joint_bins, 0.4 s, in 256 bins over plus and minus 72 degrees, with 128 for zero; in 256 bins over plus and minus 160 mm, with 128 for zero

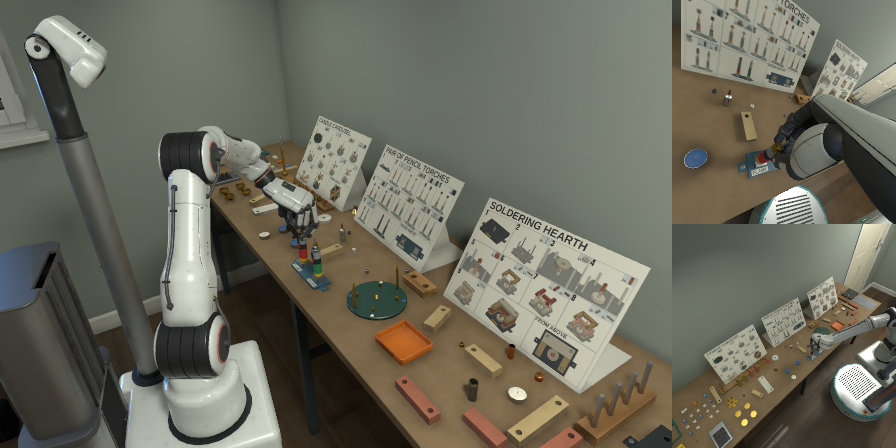R joints -70 26 90 -64 88 86, 386 503 128, 0 1 -100, 89 -46 0, 10, tips 21 49 176, 34 86 179, 9 75 176, -14 60 80, -31 59 72. Torso joints 457. Base. Camera 153 -734 827, 24 85 -48, 95 -30 -7

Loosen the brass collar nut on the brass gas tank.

128 127 127 128 129 127 0 126 113 132 131 142 132 128 131 129 128 127 128 128 128 128 128 128 128 128
